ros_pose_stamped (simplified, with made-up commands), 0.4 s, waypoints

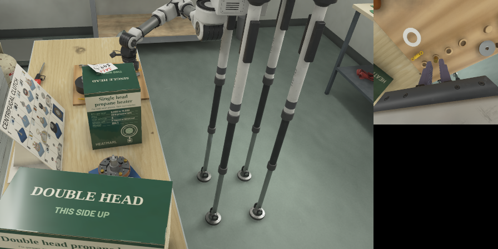R 591 -118 66, 0 0 -100, -21 -98 0, 18. Base. Camera 556 1378 1035, -14 -76 -64, -99 13 6
pose: {position: {x: 0.5915, y: -0.1178, z: 0.0665}, orientation: {x: 0.995, y: -0.104, z: 0.002, w: 0.001}}
gripper: {position: 0.0176}
base: {forward: 0.0000, left: 0.0000, turn_left: 0.000}

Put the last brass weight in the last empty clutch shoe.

pose: {position: {x: 0.5915, y: -0.1173, z: 0.0444}, orientation: {x: 0.995, y: -0.104, z: -0.002, w: 0.001}}
base: {forward: 0.0001, left: -0.0001, turn_left: 0.000}
